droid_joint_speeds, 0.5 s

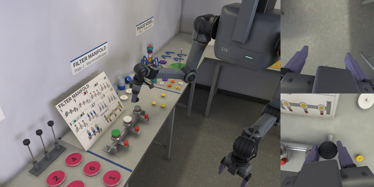R joints 1 6 19 109 -6 -102 38, 437 -420 133, 13 -16 -98, -77 -63 1, 47. L joints 1 1 2 100 6 -102 -8, 438 275 61, 0 0 -100, 0 -100 0, 94. Torso joints 524. Base. Camera 1116 437 904, -54 -63 -56, -76 65 0

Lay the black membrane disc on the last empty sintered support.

[0.08, 0.05, -0.32, -0.06, 0.04, -0.04, 0.28, 0.59, 0.00, 0.00, 0.00, 0.00, 0.00, 0.00, 0.00, 0.00, 0.002, 0.000, 0.000, 0.000]
